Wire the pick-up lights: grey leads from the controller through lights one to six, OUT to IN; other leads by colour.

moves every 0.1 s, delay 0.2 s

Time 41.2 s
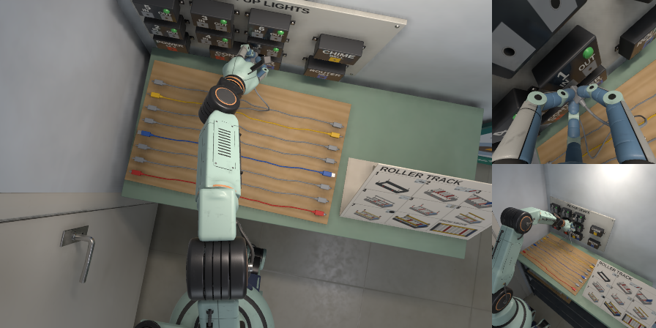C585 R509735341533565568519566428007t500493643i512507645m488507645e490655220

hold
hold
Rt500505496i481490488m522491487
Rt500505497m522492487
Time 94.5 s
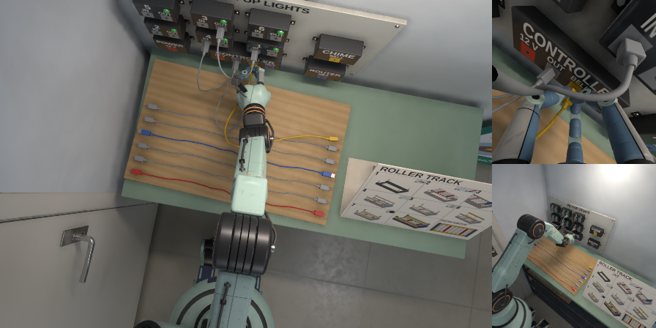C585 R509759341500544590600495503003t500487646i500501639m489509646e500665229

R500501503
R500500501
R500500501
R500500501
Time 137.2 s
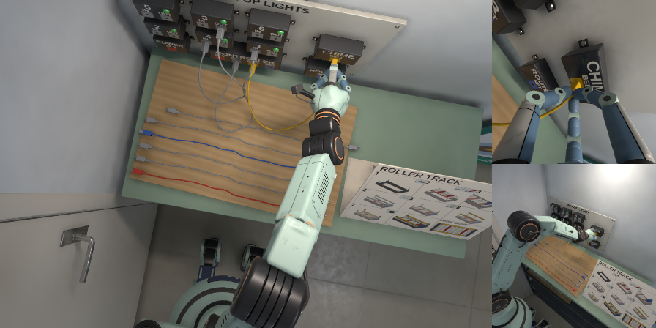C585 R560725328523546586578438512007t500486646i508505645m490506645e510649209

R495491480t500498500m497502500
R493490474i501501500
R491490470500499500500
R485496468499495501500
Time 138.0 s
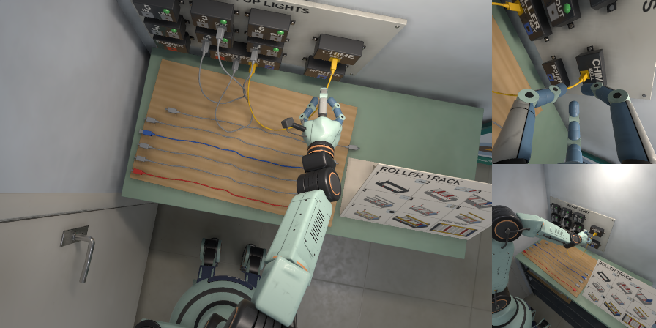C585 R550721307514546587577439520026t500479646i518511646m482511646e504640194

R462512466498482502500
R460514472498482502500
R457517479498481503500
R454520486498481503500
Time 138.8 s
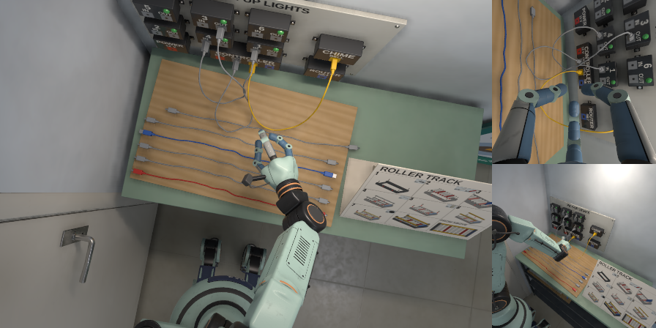C585 R516733286470550581562445556026t500479646i518511646m482511646e501637187

R455525515498484502500
R456524516498484501500
R456524516497484501500
R455524516497484501500
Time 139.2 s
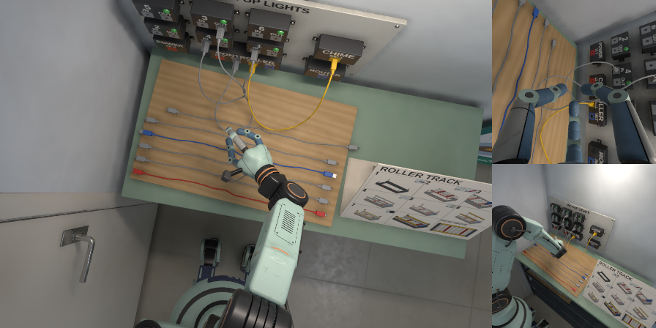C585 R493744290447551568545449573026t500479646i518511646m482511646e503642198

R456523516498485501500
R456524517498484501500
R458525518498484501500
R463528521498484500500
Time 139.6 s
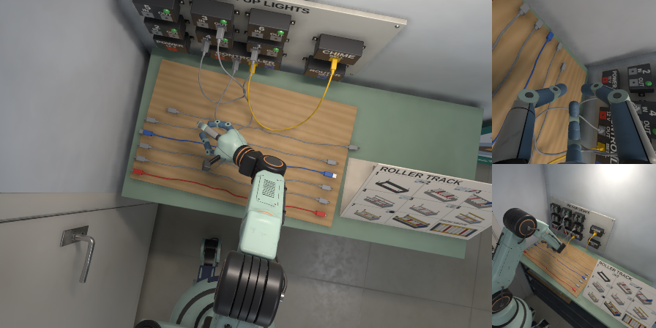C585 R473755297432553551527453584026t500479646i518511646m482511646e502650213

R468530524497484500500
R477530526497486500500
R486528525499489500500
R492523520499491500500
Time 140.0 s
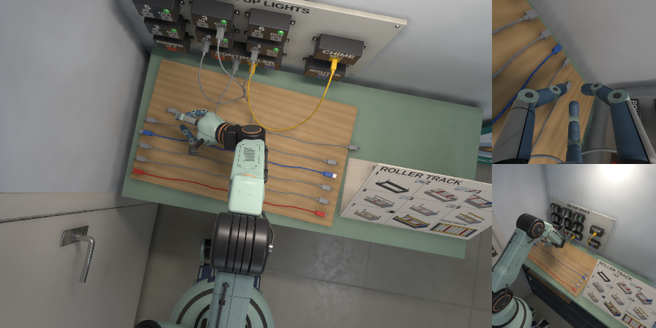C585 R459766305423554534508456589026t500479646i518511646m482511646e499664229

R495517515499493500500
R498509509
hold
hold
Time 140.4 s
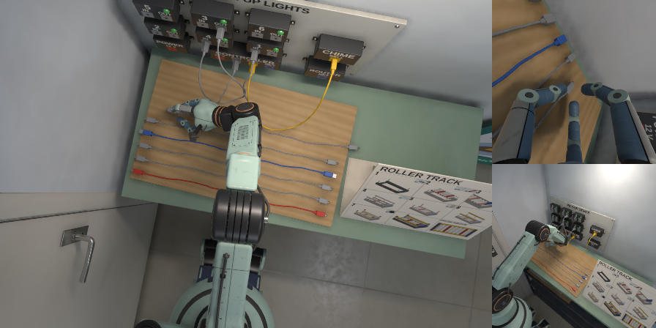C585 R454777314419555520494458591026t500479646i518511646m482511646e498679240

hold
R493505503
R487509506500499500500
R486512506
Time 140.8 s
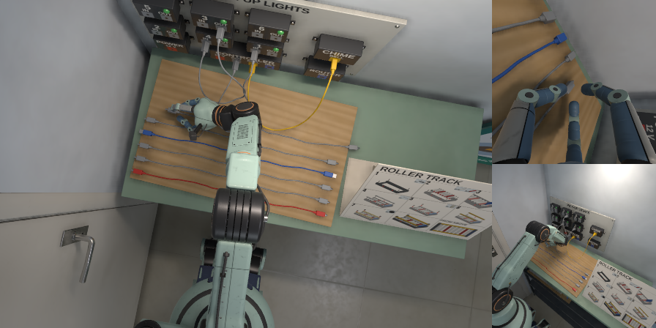C585 R454777314419555520494458591026t500479646i518511646m482511646e498680240

R490512505
R494510502
R497507501
R498504501
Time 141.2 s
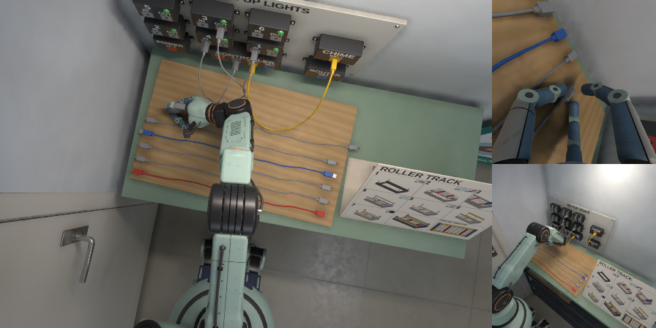C585 R448782316419555519493458591026t500479646i518511646m482511646e496685243

hold
R500501500
hold
hold
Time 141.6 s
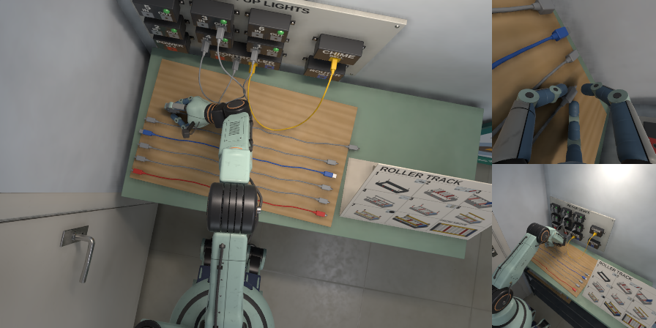C585 R448783317419555519493458591025t500480646i518511646m482511646e495686243

hold
Rt500498501
hold
hold
hold
Rt500497501
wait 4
Rt500503501i497498501m503498501
Rt500504500i497498500m503498500
Rt500504500i496497500m504498500
Rt500505500i495497500m505497500
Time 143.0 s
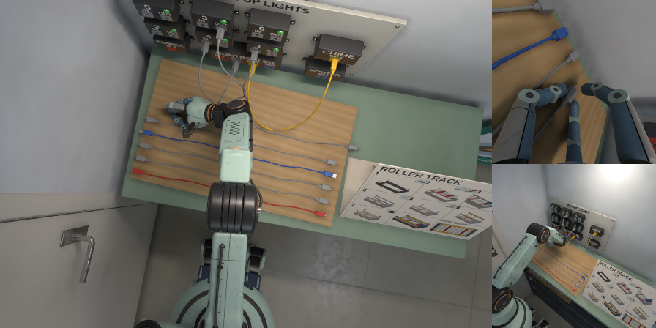C585 R448783316419555519494458591025t500480646i518511646m482511646e495686243

Rt500504500
Rt500501499i498499499m502498499
Rt500507496i491495495m510493494
Rt500513492i485491489m517489488
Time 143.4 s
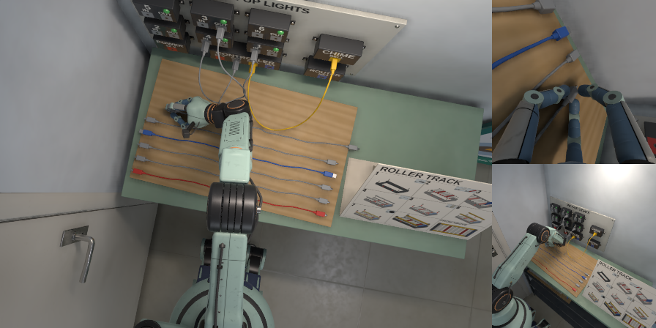C585 R448783317419555519494458591016t500484647i514508647m486509647e495686243

R500498500t500517491i482490488m520487486
R500492500i488493492m517486488
R496486500t500515493i493496496m515486489
R488481501t500511495i498499499m510487492
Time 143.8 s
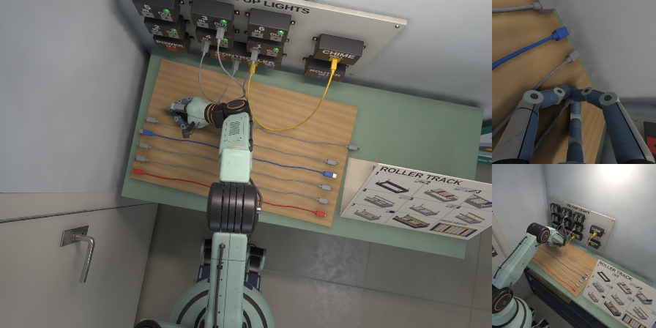C585 R448783317419555520494458591005t500486645i503502640m490510645e495686243

R478479501
R466481498i498499499
R462482492498501499500m510486492
R469482479493504497500
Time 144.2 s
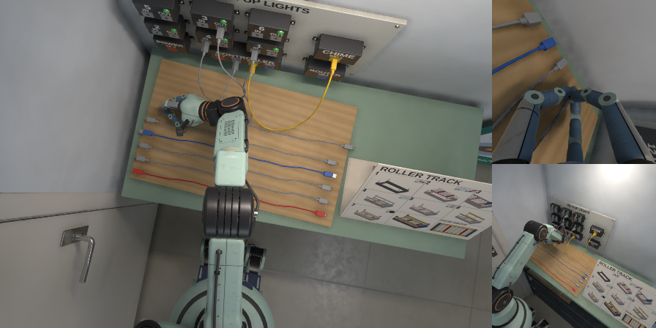C585 R443775317419555520494458591004t500486646i503502641m489509645e493681241

R481481467489507495500
R492481458488509493500
R498482453487511492500t500513493i496498498m512484490
R500482451487512492500t500515492i495497497m513482489
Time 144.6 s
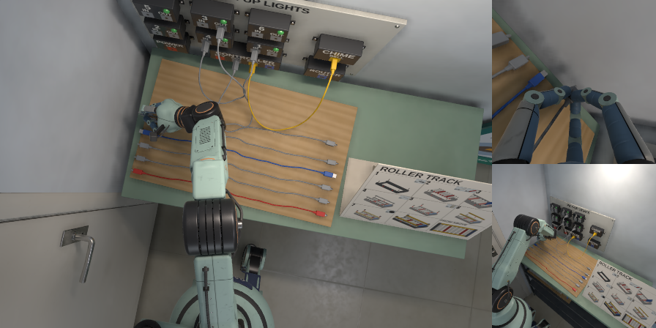C585 R430767309422560519498467594005t500486646i503502641m489509646e485669234

R501482450489512493500t500516491i493496496m515481487
R503479450490513493500
R507476456493514493500
R511471466497516494500t500517491
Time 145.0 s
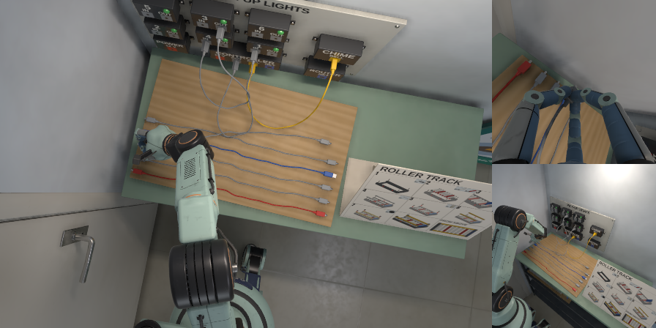C585 R430761290432570521510481598004t500486646i502501640m489508646e483651216

R514469479500517495500
R518468491502518497500
R520469502504518499500t500515492i496498498m514482488
R521469509505517500500t500512494i501501501m510484492
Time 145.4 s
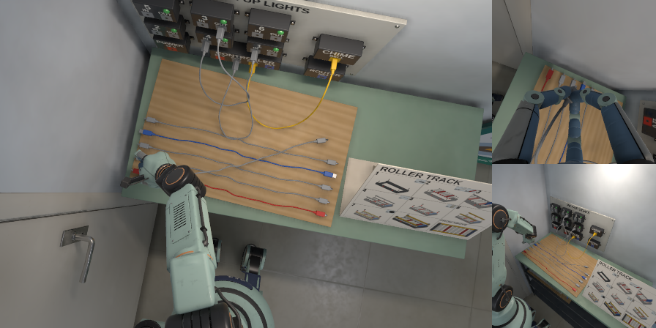C585 R435748273446578532535485593004t500486646i502501640m488508646e486638193

R521469514506517500500
R522470517506518501500t500513493i502501501m510484491
R521471519507517503500t500515492i499499499m512482489
R521473521507517503500m513482489
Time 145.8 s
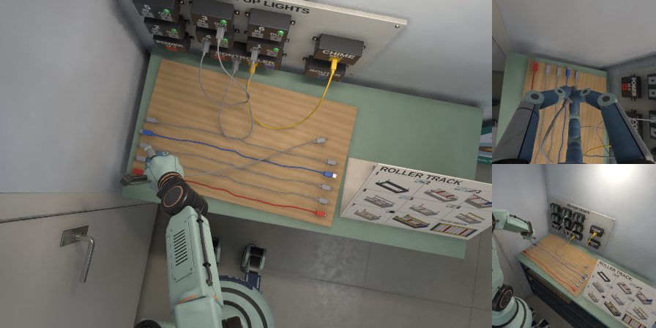C585 R444733277458575551558479579004t500486646i502502641m488508646e489633178

R521476524506518504500i494496496m513483489
R520478527506517504500t500516491i495497496m514481487
R519480529507517505500t500517490i493497495m516480486
R518482532507517505500
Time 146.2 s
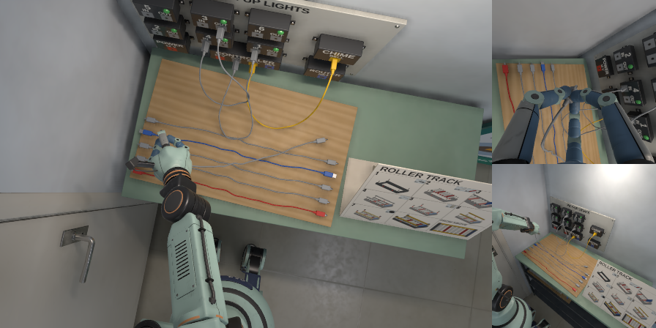C585 R453722285468568566575475562004t500486646i502501641m488508646e490632172

R517486535506517506500i494497496
R516488537507517507500t500516491i495497497
R515490540508516507500
R515491543509515508500
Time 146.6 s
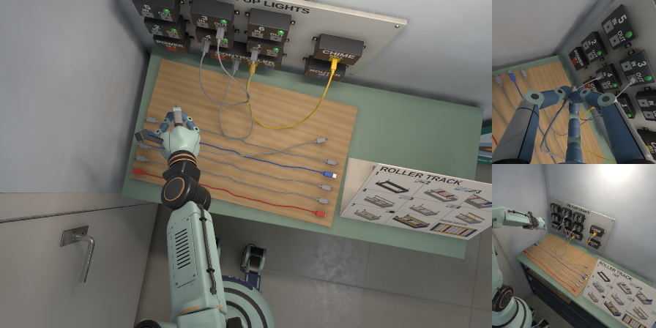C585 R463713301484558580591478535003t500486646i501501640m488508646e489633177

R515493544509515508500
R515495543509515508500
R513497543508513507500
R511500541506507505500
